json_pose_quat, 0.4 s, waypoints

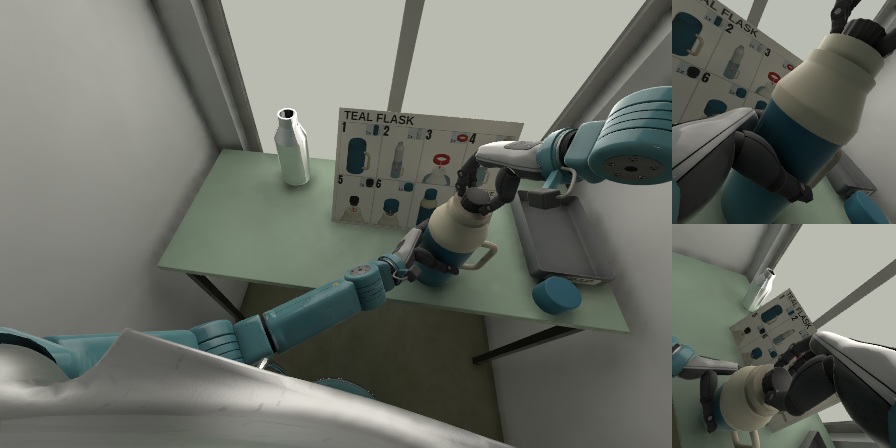R 488 -140 280, 0 -1 -100, 81 58 -1, 31, tips 16 23 124, 26 69 125, 3 69 125. L 478 -147 111, 22 -93 -31, -97 -23 -1, 96, tips 16 0 126, 21 -116 116, 5 -114 123. Camera 132 18 644, 55 14 -83, 25 -97 0
{"right": {"position": [0.488, -0.140, 0.280], "rotation": [0.001, 0.456, 0.890, -0.006], "gripper": 0.031, "thumb": [0.016, 0.023, 0.124], "index": [0.026, 0.069, 0.125], "middle": [0.003, 0.069, 0.125]}, "left": {"position": [0.478, -0.147, 0.111], "rotation": [0.363, 0.633, -0.503, 0.464], "gripper": 0.096, "thumb": [0.016, 0.000, 0.126], "index": [0.021, -0.116, 0.116], "middle": [0.005, -0.114, 0.123]}}

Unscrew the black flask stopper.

{"right": {"position": [0.488, -0.142, 0.279], "rotation": [0.000, 0.146, 0.989, -0.003], "gripper": 0.017, "thumb": [0.019, 0.068, 0.103], "index": [0.021, 0.042, 0.115], "middle": [0.005, 0.045, 0.114]}, "left": {"position": [0.478, -0.146, 0.108], "rotation": [0.365, 0.633, -0.505, 0.459], "gripper": 0.085, "thumb": [0.015, -0.047, 0.122], "index": [0.021, -0.102, 0.121], "middle": [0.004, -0.080, 0.125]}}
